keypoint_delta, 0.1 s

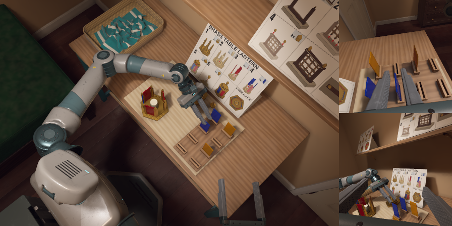R 240 968 119, 0 7 100, 93 36 -2, 128. L 173 1195 439, 51 65 -56, -74 0 -67, 26. Base. Camera 2166, 0 93 37, 100 0 0

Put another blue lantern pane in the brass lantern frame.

R500500500 L504529496501501500501501500 B500500500
